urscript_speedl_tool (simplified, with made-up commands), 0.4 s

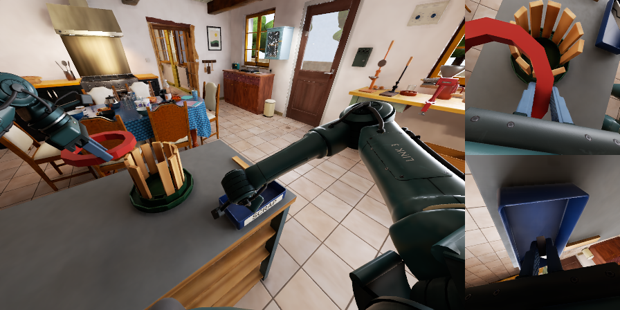R 48 422 360, 17 82 54, -77 -23 59, 13. L -377 257 383, 32 90 29, 68 0 -73, 26. Base. Camera 491, 0 56 83, 100 0 0

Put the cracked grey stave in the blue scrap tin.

right: speedl(in_tool([0.057, 0.000, 0.049, 0.00, 0.64, 0.00]), a=5)
right: rq_move(236)
left: speedl(in_tool([0.000, 0.000, 0.000, 0.00, 0.00, 0.00]), a=5)
left: rq_move(255)
set_base([0.000, 0.000, 0.000])
